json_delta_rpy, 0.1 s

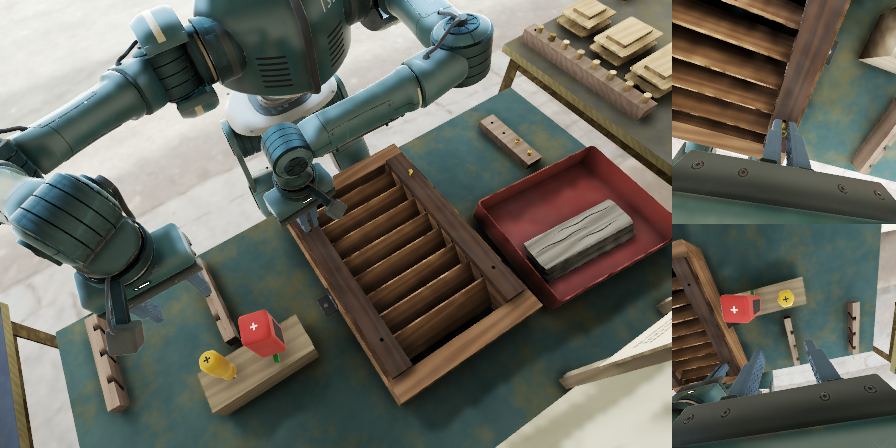R 446 -361 277, -1 0 -100, 0 -100 0, 56. L 344 -139 112, 0 0 -100, 8 -100 0, 8. Base. Camera 708 -236 743, -46 19 -87, 51 86 -8

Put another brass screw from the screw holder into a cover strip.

{"left": {"position": {"x": 0.7, "y": 0.6, "z": -2.6}, "rotation": {"roll": -0.2, "pitch": 0.0, "yaw": -0.1}, "grip": 0.00}}
